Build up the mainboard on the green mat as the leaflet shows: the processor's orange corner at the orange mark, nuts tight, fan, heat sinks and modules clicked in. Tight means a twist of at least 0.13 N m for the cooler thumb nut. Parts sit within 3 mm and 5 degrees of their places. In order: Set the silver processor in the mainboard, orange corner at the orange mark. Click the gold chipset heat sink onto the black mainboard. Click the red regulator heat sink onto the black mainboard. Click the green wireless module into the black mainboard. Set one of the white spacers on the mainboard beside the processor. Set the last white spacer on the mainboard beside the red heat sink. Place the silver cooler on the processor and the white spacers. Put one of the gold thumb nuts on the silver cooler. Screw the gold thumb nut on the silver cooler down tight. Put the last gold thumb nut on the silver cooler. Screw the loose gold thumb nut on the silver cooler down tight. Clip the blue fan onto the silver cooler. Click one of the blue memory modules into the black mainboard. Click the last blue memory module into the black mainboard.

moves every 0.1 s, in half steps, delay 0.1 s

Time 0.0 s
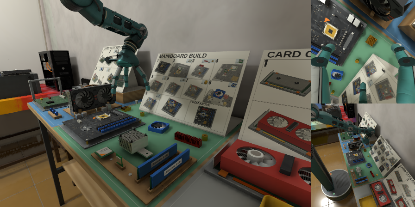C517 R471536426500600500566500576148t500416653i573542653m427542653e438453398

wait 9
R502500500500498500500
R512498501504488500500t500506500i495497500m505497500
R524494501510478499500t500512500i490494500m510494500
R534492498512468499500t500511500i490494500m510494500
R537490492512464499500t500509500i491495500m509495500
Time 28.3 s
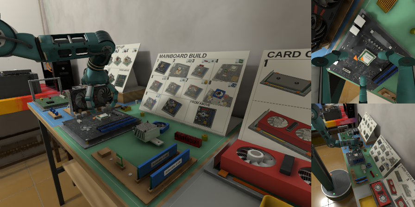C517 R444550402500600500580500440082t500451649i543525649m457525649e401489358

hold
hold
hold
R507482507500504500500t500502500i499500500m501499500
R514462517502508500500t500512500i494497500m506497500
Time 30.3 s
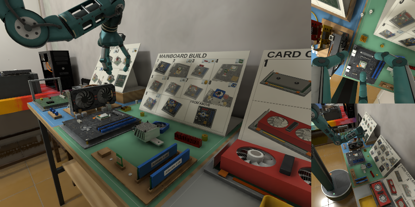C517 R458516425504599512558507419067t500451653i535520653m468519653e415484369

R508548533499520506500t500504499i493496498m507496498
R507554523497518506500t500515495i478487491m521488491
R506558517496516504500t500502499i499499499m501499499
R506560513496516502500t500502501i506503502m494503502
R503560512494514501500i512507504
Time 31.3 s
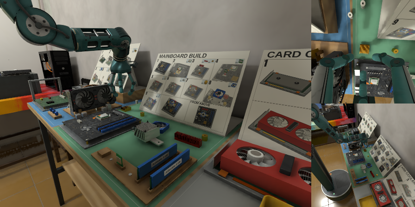C517 R461545435498600503531503405053t500465653i530518652m470517652e417481375

R509540505496506498500
R509522505498502498500
hold
hold
hold
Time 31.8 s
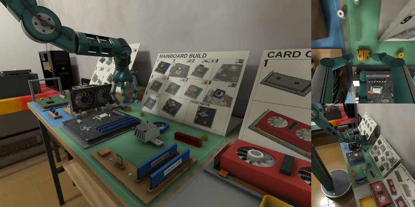C517 R462553436500600499527499404053t500465653i530518652m470517653e418480377

R500518498
R500536500
R500542500
R502536502
R500522500
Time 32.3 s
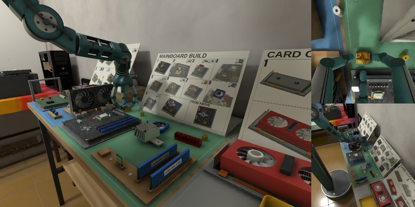C517 R462558436500600499527499404053t500465653i530518652m470517653e420479378

hold
hold
R500500498
Rt500503500i498499500m502499500
Rt500509500i493496500m507496500
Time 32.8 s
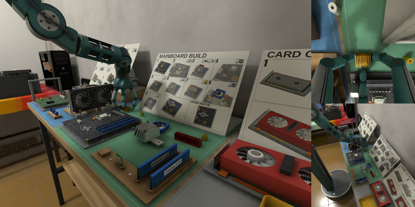C517 R462562436500600500527500404053t500465653i530518652m470517653e421478379

Rt500512500i490494500m510494500
Rt500513500i490494500m511494500
Rt500501499i498499499m502499499
Rt500504497i494496496m503498497
Rt500508495i488493493m506496495
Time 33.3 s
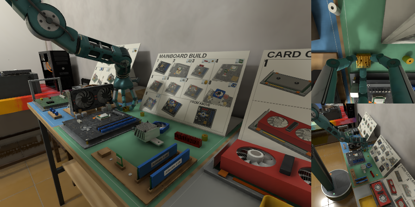C517 R462562436500600500527500404036t500473654i526515654m480512653e421478379

Rt500511495i486492494m510494495
Rt500511496m508496497
Rt500512496i486492495
Rt500508498i490494497m501499500
hold
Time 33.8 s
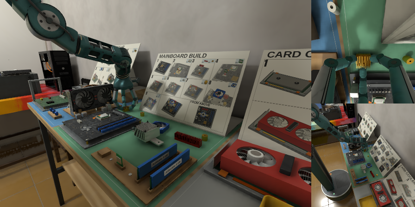C517 R462562436500600500527500404033t500473652i524514652m483510649e421478379

Rt500508497
R500496502t500510496i488493495m505497498
R500476502t500516493i481488491m512493494
R498456498t500519492i477486488m516491491
R486446480i476486487
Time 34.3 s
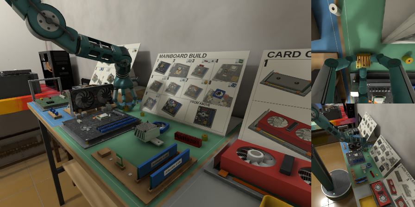C517 R462561436500600500527500404033t500473652i524514652m483510650e420478379

R471448457t500520491i475485486m516491491
R464458430t500523489i472483484m518490489
R463470410500500502500t500526487i470482481m521488486
R464478397t500527487i468481480m522487486
R464482395i469481480
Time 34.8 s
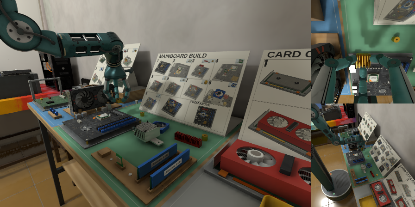C517 R456548423500600500527500404031t500474652i524514652m485509649e408487365

R464490395i469480480m521488486
R464498395500498500500i469480480
R462506396i469480480
R464514397i469480480
R466522399498498502500i469480480
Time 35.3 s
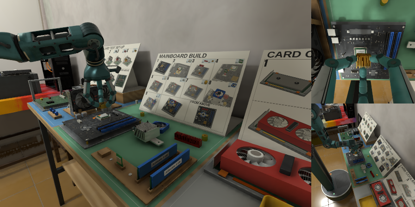C517 R447545398500600501527501404030t500474652i524514652m485509648e390491351

R469528407i469480480m520488487
R476534432i469479480
R485534459i469479480
R492522481i469479479
Rt500521490i475482485m514492492
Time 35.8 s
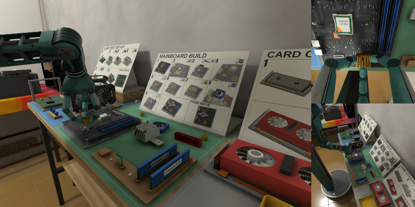C517 R439552376499600502528502404030t500474652i524514652m485509648e379491348

R500502498t500519491i478484487m512494494
Ri478483487
Ri478483488
R500504498502502498500t501519492i478483488
R498506498504502496500i478483488
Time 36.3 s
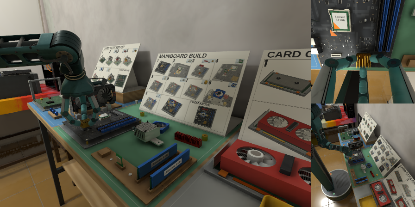C517 R439554374499600501528501404031t500474652i524514652m485509649e379491348

R498508498i478483487
R500506500502500498500i478483487
R500508500502500500500i478482487
R500508500t501519491i478482487
R502508500t501519491i478482487
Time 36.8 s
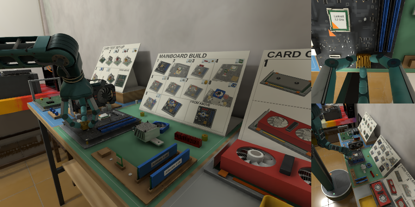C517 R438556374501600503528502404031t500474652i524514652m485509649e377491348

R500508500t501519491i478482487
Rt501519491i478482487
Rt501522490i475480485m515492492
Rt501524488i472479482m517490490
Rt501527486i470477479m520489487
Rt501530484i466475475m524487484
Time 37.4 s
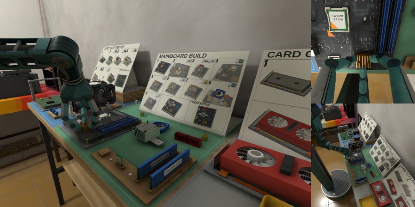C517 R439557374502600503528503404030t500474652i524514652m485509649e378491348

R500506500t501532482i463474472m526485482
R500512500t501533481i463474471m526485481
R500516500t501533481i463474470
R500520500t501532482i463474471m525486483
R502524502t501532482i464474472m523487485
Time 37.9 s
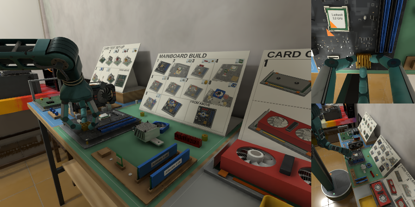C517 R438557374502600504528503404028t500475651i523514651m487507647e378491348

R502526504i462478473m526485480
hold
R505520506m524486482
R505510506
R505502506
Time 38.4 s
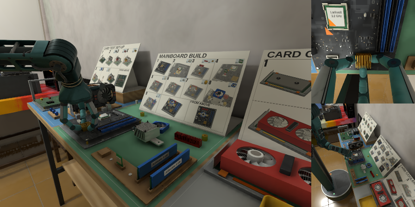C517 R438558373502600504528503404026t500475651i523513651m489506645e378491348

R505496506
R505492506
hold
hold
R500500500500500500500
hold
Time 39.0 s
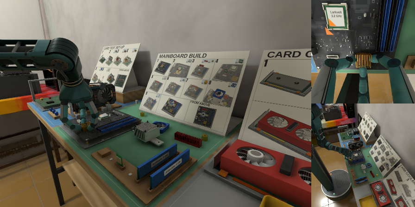C517 R438558373501600503527502404027t500475651i524514651m489506646e377491348

hold
hold
R500500500
hold
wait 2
Rt500530483i463479474m522487483
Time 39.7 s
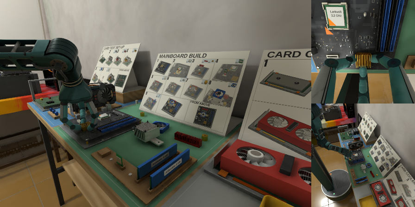C517 R438558373501600503527502404027t500474652i524514652m489506646e377491348

Rt500515494i480489491m512493493
Rt500499500i499500500m501500500
Ri501500500m499500500
Rt500499500i501501500m499501500
Rt500499500i501501500m499501500
Rt500498500i502501500m498501500
Rt500495500i504502500m489507503
Rt500495500i504502500m486508505
Rt500497500m487507505
hold
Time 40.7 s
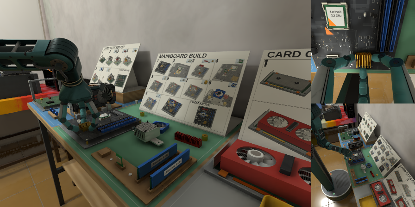C517 R438558373501600503527502404039t500468652i528516652m483510648e377491348

R502484502m496502501
R504458504i501500501m498501501
R500438516i499500501
R492430533498502500500
R487438542496504502500
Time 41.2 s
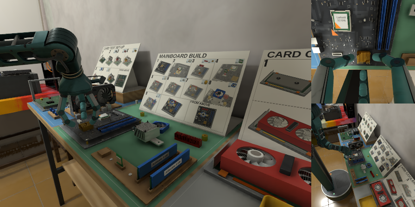C517 R438550375501600503527502404051t500467652i531518653m472516652e377490348

R487450542496504502500
R492470531496504502500
R498486514
hold
hold
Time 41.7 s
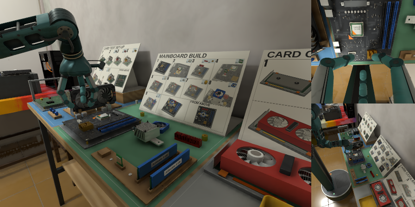C517 R436539383500600499524499403050t500467652i529517653m472516653e378491346

hold
B500500496
B500500485
B500500470
B500500455
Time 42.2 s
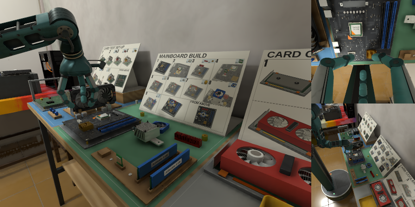C517 R436539382500600500523500403050t500467652i529517653m472516653e378491346

B500500443
B500500434
B500500428
B500500425
R500500498 B500500425
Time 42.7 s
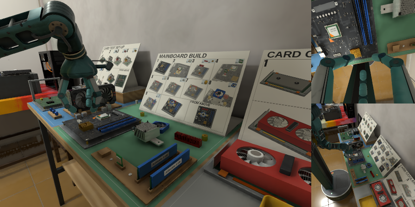C517 R444539370500600500505500400050t500467652i529517653m472516653e381491345

B500500428
R500500500 B500500435
B500500445
B500500457
B500500471
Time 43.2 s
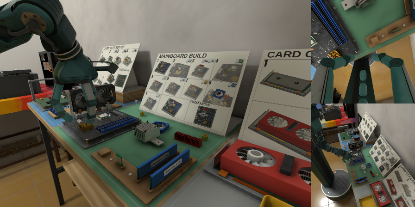C517 R451539350500600500479500402050t500467652i529517653m472516653e383491343

R500500502 B500500486
B502500491
B505500481
B509500464
B512499448
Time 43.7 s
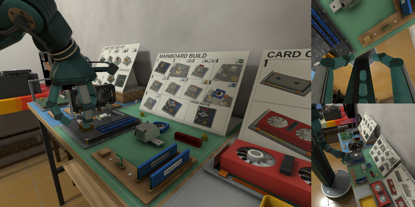C517 R453539343500600500470500405050t500467652i529517653m472516653e385491342

B515499437
R502500498 B517499430
B518499429
B517499432
B515499440
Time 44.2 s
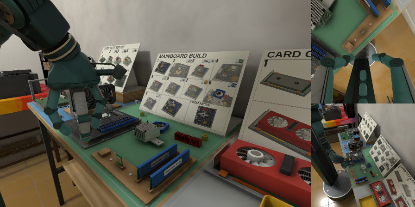C517 R461539327499600500449500414050t500467652i529517653m472516653e394491341

B512499451
B508500466
R498500502 B504500483
hold
hold
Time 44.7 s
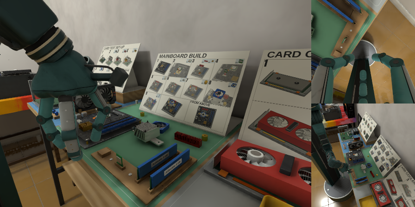C517 R464539314499600500436500423050t500467652i529517653m472516653e400491339

hold
hold
hold
R517504512
R535508526
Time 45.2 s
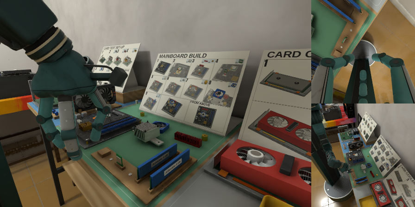C517 R464539315499600500436500423050t500467652i529517653m472516653e400491340

R555512540
R570514550
R579516555
R583518559
R581518559
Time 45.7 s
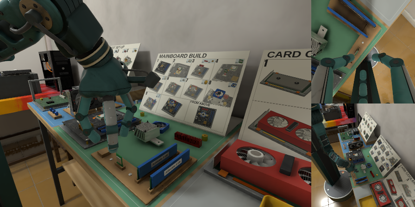C517 R479543325499600499437499423050t500467652i529517653m472516653e406491335

R581516559
R583516559
R583516559
R583518559
R583518557
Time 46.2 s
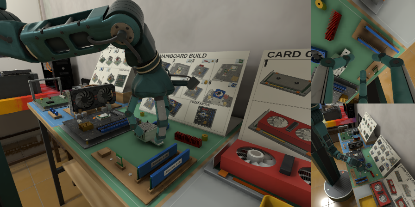C517 R500547341499600499437499423050t500467652i529517653m472516653e424489333

R579516555
R574514552
R559512542
R542508529
R522504516
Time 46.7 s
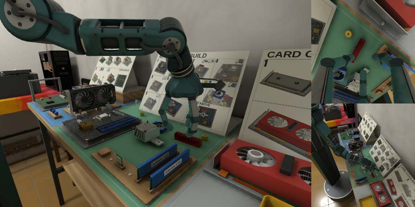C517 R519551354499600500437499423050t500467652i529517653m472516653e444483337

hold
hold
hold
hold
hold
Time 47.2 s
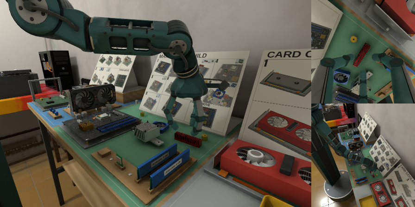C517 R523552357499600500436500423050t500467652i529517653m472516653e447481338

R502518500t500501500i497498499m503499499
R500536500t500508498i488493496m511494496
R500540500t500502500i496498499m503498499
R500536500500500498500t500508497i489494496m510494496
R500522500t500497501i505503502m495503502
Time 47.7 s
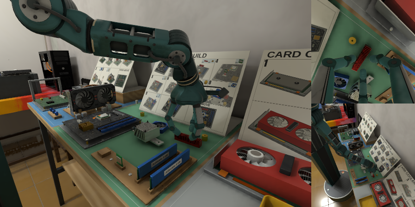C517 R523558357499600500436499423036t500471651i522513651m478513650e449480338

hold
hold
hold
Rt500502500i498499500m502499500
Rt500508500i492495500m507496500
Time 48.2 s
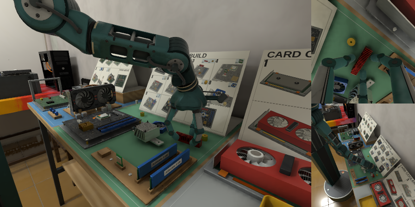C517 R523561357500600500436500423045t500469652i527515653m474515652e450480338

Rt500511500i490494500m510494500
Rt500510500i494497500
Rt500503499i495497498m504498498
Rt500504498i492496496m507496497
Rt500507496i489494494m509495495
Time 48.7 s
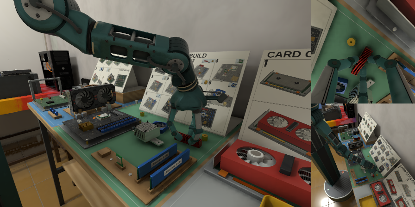C517 R523561357500600500436500423026t500478652i518510652m482510652e450480338

Ri492495497
Rt500509496m506496497
Ri496497499m504497499
Rm503497499
R500496500t500512495i493495496m506495497
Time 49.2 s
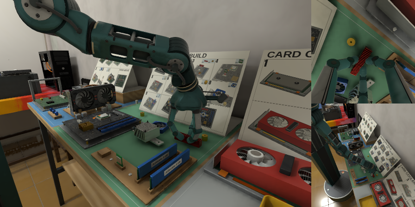C517 R523561357500600500436500423019t500478652i514508651m486508650e450480338

R502476500t500520490i484489489m516489489
R500458500500498500500t500527486i476485483m523485483
R500464502493484493500t500526487i475485481m525486482
R500482504484470486500t500527486
R503490508480458480500i479488484m520488485
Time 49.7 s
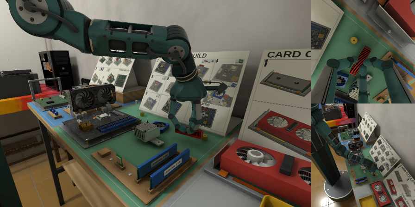C517 R523554357504600497442500418011t500476653i507504648m492504647e447481338

R503490510478454480500t500528485
R503490510475452479500t500528486i482490486m516490487
R501490512477450478500t500527486i483490487m516491488
R499490512478450480500
R500488514478452480500
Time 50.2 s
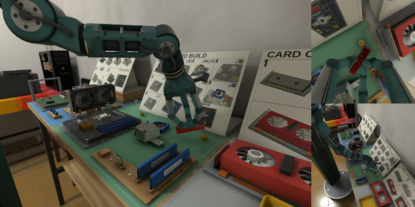C517 R525551359528595483481488403010t500475653i507504647m493504647e442484340

R496490515478452480500t500526487i484491488m515491489
R492492517478450480500
R488496517478450482500
R486496518478450482500
R484494520478450482500
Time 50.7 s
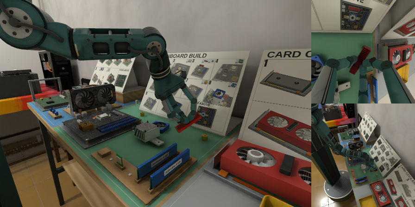C517 R523549363552584483521468408010t500475653i507504647m493504647e434486341

R484494522478448484500
R484494522478448484500
R482496522478450484500
R479496525480450482500
R477496525480448484500
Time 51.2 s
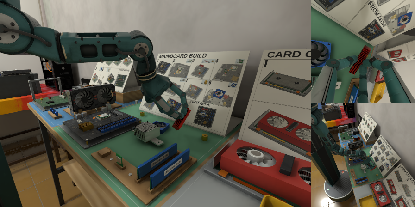C517 R520548369568573494550448431010t500475653i507504647m493504647e427488340

R475496525480448484500
R477494527480448484500
R473496527480448484500
R475494527480448482500
R471496526480448484500
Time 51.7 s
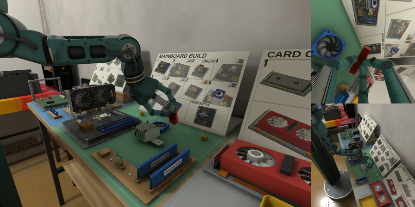C517 R513546377576562519565428474010t500475653i507504647m493504647e420490339

R469496526480448484500
R467498526480448484500
R469498528480448484500
R469498528480448484500
R469496528482448484500
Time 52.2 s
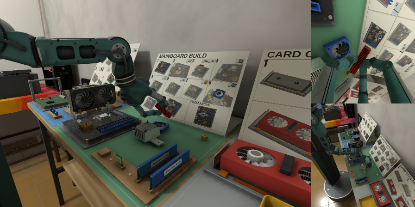C517 R505545385570557543555419519010t500475653i507504647m493504647e414491337

R467496528482448484500
R465498526482448484500
R465498524482446484500
R465498524482446484500
R467498524480448484500
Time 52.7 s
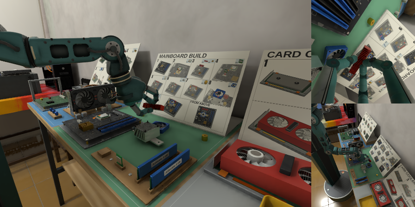C517 R495544392552557564525419552010t500475653i507504647m493504647e411491336

R469498524482448484500
R468498522482448482500
R466498522482448482500
R466500520482448482500
R468502518482448482500
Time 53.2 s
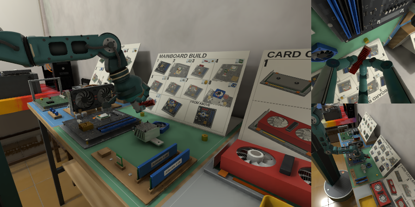C517 R486544399528563573483429568010t500475653i507504647m493504647e410491336

R468502516482448484500
R468502516482448484500
R470502518484448482500
R472502517484448480500
R474502515482448480500
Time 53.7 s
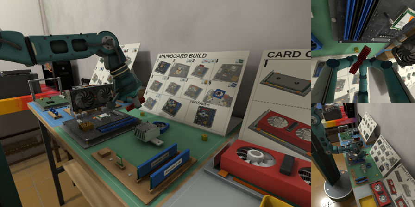C517 R477545403506571570445444562010t500475653i507504647m493504647e410491336

R476500515482448480500
R476502515484448480500
R475502513484450480500i485490488m514490489
R475504513484450480500i485490488m514490489
R478502515484450480500i485490488m514490489
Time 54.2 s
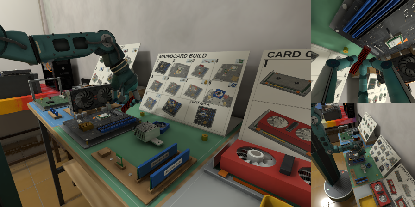C517 R469546406489583554411467532010t500475653i507504647m493504647e410491337

R480504514484450480500i485490488m514490489
R482504514483450478500i485490488m514490489
R481506512483448478500i485490488m514490489
R479506510481450478500i485490488m514490489
R479506508481450478500i485490488m514490489
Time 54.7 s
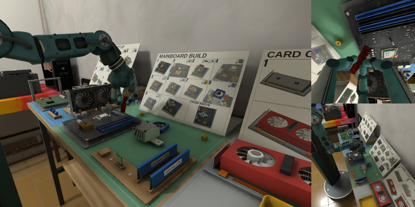C517 R464548410486593534401488490010t500475653i507504647m493504647e411491339

R481508506483450478500i485490488m514490489
R481510506483450478500i485490488m514490489
R481512506481450478500i485490488m514490489
R483510508481452478500i485490488m514490489
R485508510486456480500i485490488m514490489
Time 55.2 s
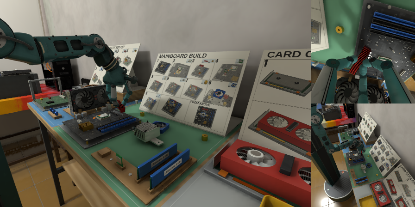C517 R459550411495599512415502448010t500475653i507504647m493504647e411491339

R491504505490472487500i485490489m514490489
Ri485490489m514490489
R500500500i485490489m514490489
Ri486490488m514490489
R500500500500498500500i486490488m513490489
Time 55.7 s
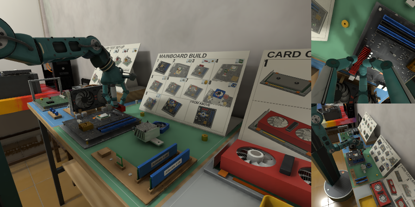C517 R458551412502600506425505434010t500475653i507504648m493504647e410491340

R496506502498492496500i486490489m513490490
R494512503495488493500i486490489m513490489
R494508503497490494500i486490489m513490489
Ri486490489m513490489
R500500500i486490489m513490490
